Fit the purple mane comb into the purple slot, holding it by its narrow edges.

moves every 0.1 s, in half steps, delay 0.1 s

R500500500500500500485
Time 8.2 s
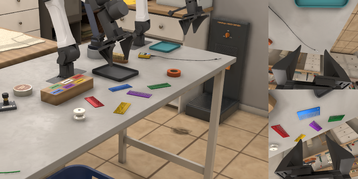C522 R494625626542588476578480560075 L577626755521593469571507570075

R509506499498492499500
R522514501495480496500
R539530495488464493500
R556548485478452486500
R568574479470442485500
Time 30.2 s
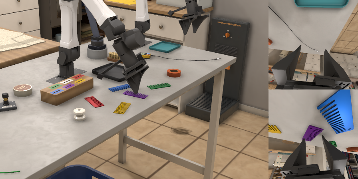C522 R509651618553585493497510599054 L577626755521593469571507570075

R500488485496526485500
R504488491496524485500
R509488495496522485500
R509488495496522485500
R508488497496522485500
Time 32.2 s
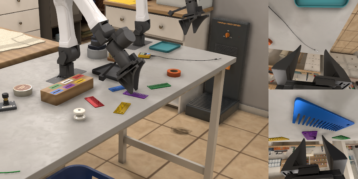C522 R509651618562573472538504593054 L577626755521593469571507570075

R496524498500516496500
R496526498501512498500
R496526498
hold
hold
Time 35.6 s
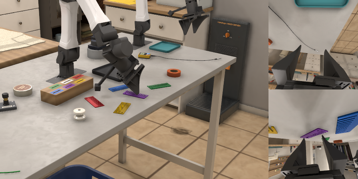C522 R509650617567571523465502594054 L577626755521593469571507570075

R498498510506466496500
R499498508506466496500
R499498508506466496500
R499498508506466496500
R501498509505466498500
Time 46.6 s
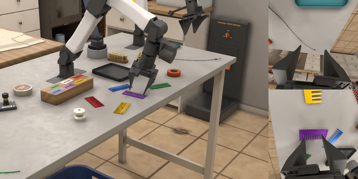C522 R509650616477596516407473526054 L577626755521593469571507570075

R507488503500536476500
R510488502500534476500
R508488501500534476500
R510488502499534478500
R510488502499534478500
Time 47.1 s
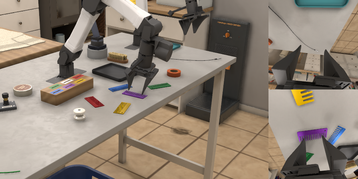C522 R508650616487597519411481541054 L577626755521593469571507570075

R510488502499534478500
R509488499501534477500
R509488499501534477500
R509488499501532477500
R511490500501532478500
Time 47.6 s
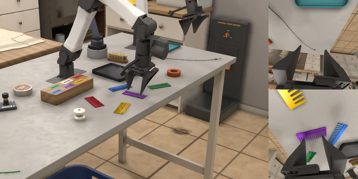C522 R507650616498598520417487555054 L577626755521593469571507570075

R510490502501532478500
R511490500499532478500
R511488500499532478500
R512488498499532478500
R512488498499530478500
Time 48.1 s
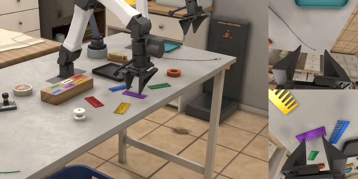C522 R507650617507598519425492566054 L577626755521593469571507570075

R512488498501530478500
R511488500501530478500
R511488500501530478500
R513488501501530478500
R511488500501530478500
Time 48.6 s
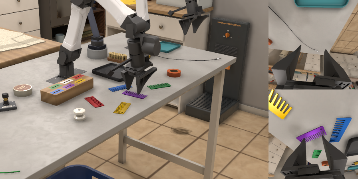C522 R507650617517597517435498576054 L577626755521593469571507570075

R512490498501530478500
R512490498501530478500
R512488498501528478500
R513488499501528478500
R513486499501528478500
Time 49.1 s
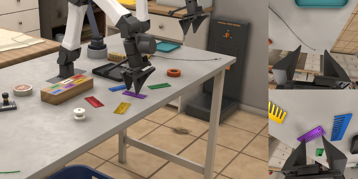C522 R506651617525596514447501585054 L577626755521593469571507570075

R512486498501528478500
R510488498500528480500
R510488498500528480500
R508488497500528480500
R508488497500526480500
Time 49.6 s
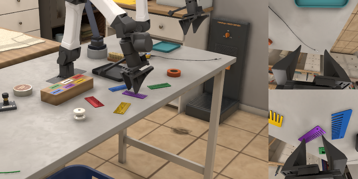C522 R506650618533594510458505591054 L577626755521593469571507570075

R509488495501526478500
R511488496501526478500
R511488496500526480500
R507488490496528483500
R503490484493530486500
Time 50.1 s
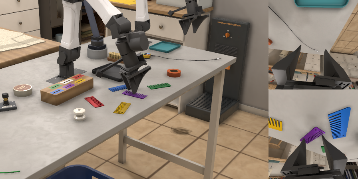C522 R506651618540592506470507595054 L577626755521593469571507570075

R499490482491530485500
R497490481490530487500
R499490482493530486500
R501490483493528486500
R503490484494528484500
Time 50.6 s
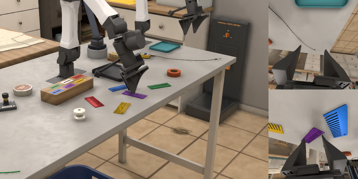C522 R505651617544590500482509598054 L577626755521593469571507570075

R502490486494528484500
R502490486494528484500
R502490486493528486500
hold
R503488484493518491500
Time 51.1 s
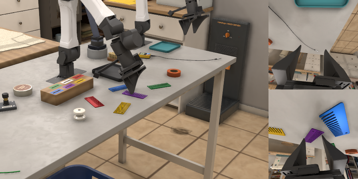C522 R505651617549587494495510599054 L577626755521593469571507570075

hold
hold
R498490488495512491500
R498492490495516491500
R499492497494518489500
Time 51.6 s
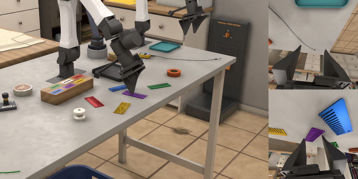C522 R506651617551586491499510599054 L577626755521593469571507570075

R504492502495520487500
R506490501495520487500
R508490497496522485500
R509488495496522485500
R507488494494524484500
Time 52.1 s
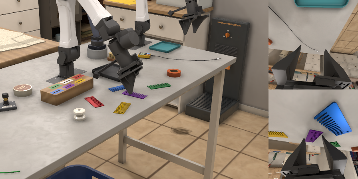C522 R505651618554584487508510599054 L577626755521593469571507570075

R506488496496524485500
R506490496496524485500
R507490494496524485500
R506490492495524487500
R505490493493522486500
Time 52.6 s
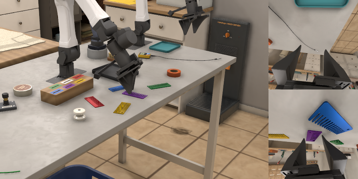C522 R505651618556581482519509598054 L577626755521593469571507570075

R505488493493522486500
R505488493494522484500
R503490493496524485500
R504490491496524485500
R503490493496522485500
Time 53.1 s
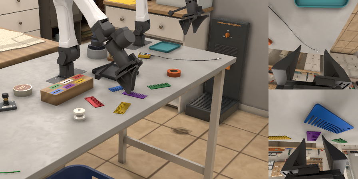C522 R505651618558578475529508595054 L577626755521593469571507570075

R505490493496522485500
R505490493496522485500
R507490494496522485500
R505490493496522485500
R504490495496522485500
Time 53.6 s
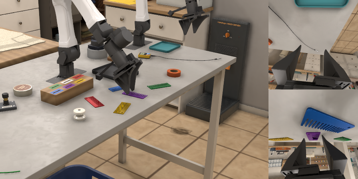C522 R505651618559575470539506592054 L577626755521593469571507570075

R504492495496522485500
R504492495495522487500
R502498494497520488500
R493514491499520493500
R486532487499518497500
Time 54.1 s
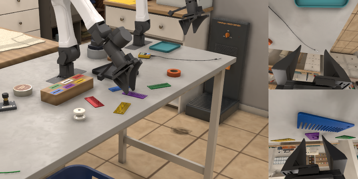C522 R505651618559572464547505588054 L577626755521593469571507570075

R484534487500516500500
R486534487
hold
hold
hold
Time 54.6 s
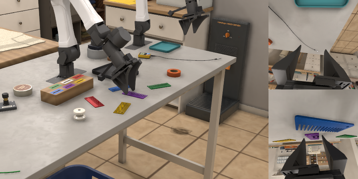C522 R505652617559571463550503587054 L577626755521593469571507570075

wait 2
R496514494501494503500
R501498498502480501500
R503494499502472501500
R502494501499468502500
R505494504501466503500
R507496505501466503500
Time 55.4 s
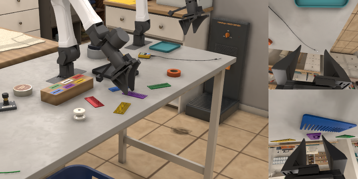C522 R504652617563571469542503591054 L577626755521593469571507570075

R507496505502466501500
R507496505502466501500
R507498505504464502500
R507498505502462501500
R506496502502460501500
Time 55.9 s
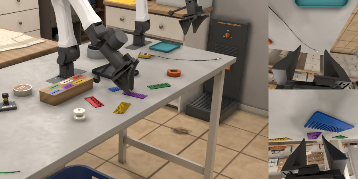C522 R505651617567571480527502596054 L577626755521593469571507570075

R504496502500458500500
R506496502500458500500
R506496502501458498500
R506496502501458498500
R506496502501458498500
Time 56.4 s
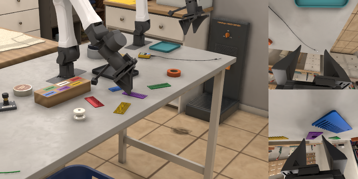C522 R505651617570571493509501600054 L577626755521593469571507570075

R506494502501458498500
R504494502499458497500
R504494500499460497500
R504496502499460497500
R504498502501460498500
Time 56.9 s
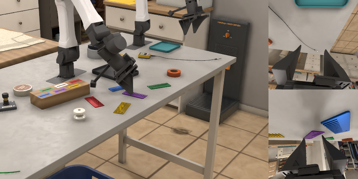C522 R505650617571571505491501600054 L577626755521593469571507570075

R506498502501462498500
R503498503503462497500
R501498507503462497500
R501498507503462497500
R502496510503464497500
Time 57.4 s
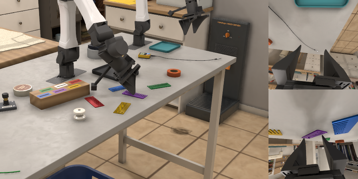C522 R506650616568570519471503596054 L577626755521593469571507570075

R502496510506464496500
R502498510506464496500
R501498507506466496500
R501500507505466498500
R501498509505466498500
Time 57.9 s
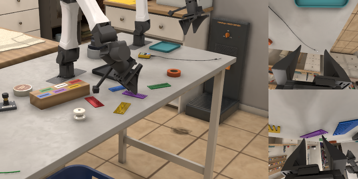C522 R507650616565570531455503589054 L577626755521593469571507570075

R501498509505466498500
R499498508506466496500
R499498508506468496500
R499498508506468496500
R499498508506468496500
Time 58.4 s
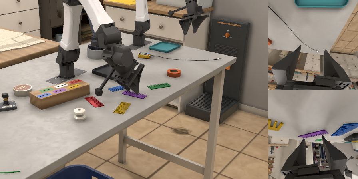C522 R507650616558570542440503580054 L577626755521593469571507570075

R499498508506468496500
R499498508505468498500
R494502508502466501500
R492506509498464506500
R492508509498464506500
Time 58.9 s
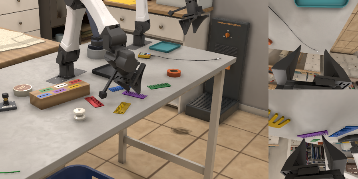C522 R508649616551569551427503569054 L577626755521593469571507570075

R492508508498464506500
R493510506499464506500
R493508506500464504500
R492508508500466504500
R491508507499468506500
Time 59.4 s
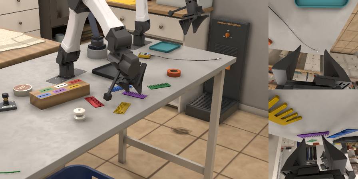C522 R508650616543570557418503557054 L577626755521593469571507570075

R492508509499470508500
R492508508495474511500
R493508506494478513500
R494506504494480515500
R493508501493482517500
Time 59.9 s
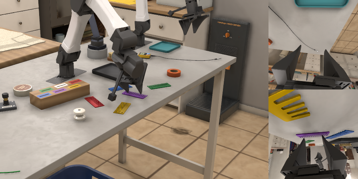C522 R508650617533572561411502545054 L577626755521593469571507570075

R494508499493484517500
R493510501493484517500
R493510501493484517500
R494510499493484517500
R494510499493484517500
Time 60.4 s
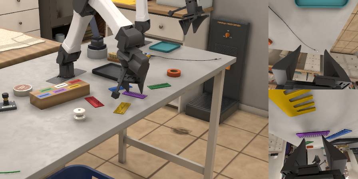C522 R508650617524576560408499539054 L577626755521593469571507570075

R494510498493484517500
R494510498493484517500
R494510498493484517500
R494508499493484517500
hold
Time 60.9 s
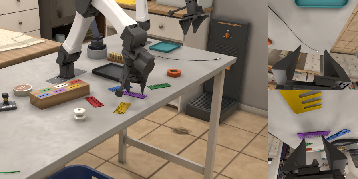C522 R509650616516580558406495534054 L577626755521593469571507570075

hold
hold
hold
R496508498498492510500
R496508498497488512500
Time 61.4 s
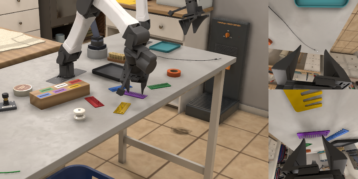C522 R508650617513581557405493532054 L577626755521593469571507570075

R499510497496486514500
R498510499496484515500
R496510500495484517500
R493508501495484517500
R493508501495484517500
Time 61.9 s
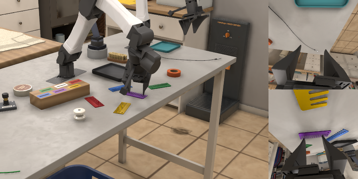C522 R510650616506583555404489527054 L577626755521593469571507570075

R491508501495484517500
R492508499495484517500
R492508499495482517500
R492508499495482517500
R494508499493482517500
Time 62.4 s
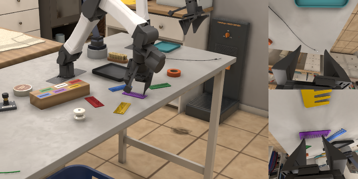C522 R510650616497585552404484521054 L577626755521593469571507570075

R494510499493482517500
R494510499492482514500
R494512499492484514500
R494512499493484512500
R496512500493484512500
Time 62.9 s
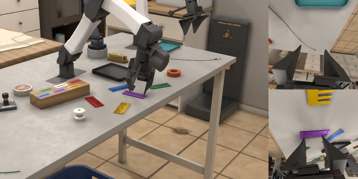C522 R510650616490588547403480516054 L577626755521593469571507570075

R496512500493484512500
R496514500493484512500
R497514501493484512500
R498514499493484512500
R498514499493484512500
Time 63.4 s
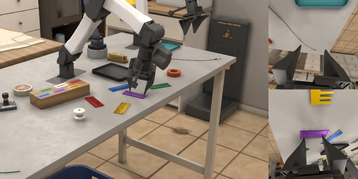C522 R510650616485590542403478511054 L577626755521593469571507570075

R498514499493484512500
R498514499493484512500
R497514501491482511500
R499516502491482511500
R499516502493482512500
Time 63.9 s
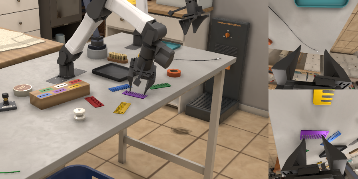C522 R510650615479591535403475506054 L577626755521593469571507570075

R501516503493484512500
R501516503493484512500
R501518503493484512500
R501518503493484512500
R501518503493484512500
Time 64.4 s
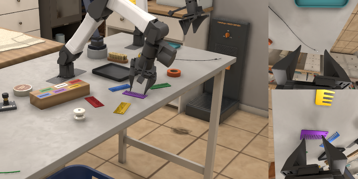C522 R510649615473592528404472502054 L577626755521593469571507570075

R503518503493484512500
R503520503493484512500
R503520503494484513500
R503520503494484513500
R503522503495484511500
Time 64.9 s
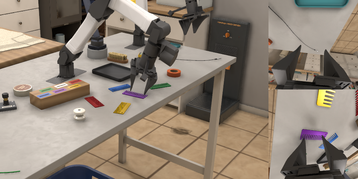C522 R510649615468592521405468497054 L577626755521593469571507570075

R502524505494484513500
R493528510496484515500
R483534514498484521500
R480536515498484521500
R480538515498484521500
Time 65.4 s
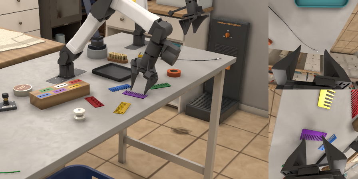C522 R510649615463592514407464493054 L577626755521593469571507570075

R482538516498484521500
R483538514499484522500
R485540515500486520500
R487540514500486520500
R499538508500488515500
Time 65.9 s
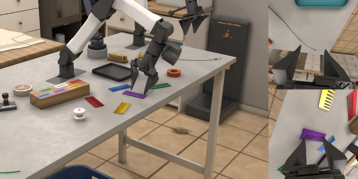C522 R510649614458591505410459488054 L577626755521593469571507570075

R512538503500490511500
R516544503
R516550503503494508500
R516554503504496506500
hold
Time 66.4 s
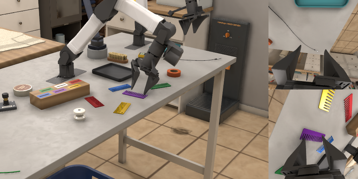C522 R510649614454589501412454486054 L577626755521593469571507570075

hold
R514554504
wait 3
R509526499494498493500
R504502495487500486500
R504496495485500485500
R505496498
